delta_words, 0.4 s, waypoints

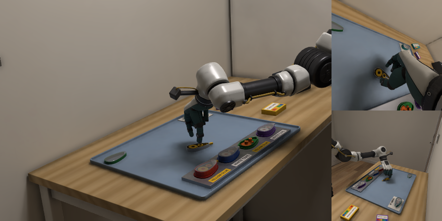R 50 498 1253, 0 100 0, -35 0 94, 25, tips 15 19 124, 15 75 125, 6 43 74, -9 40 66, -21 39 59. Base. Camera 546, -2 31 95, 100 8 0

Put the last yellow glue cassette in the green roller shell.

R down 27 away 1 tipaway 0 close 1t500502500i500498500m500500500r500500500l499500499 B500500500
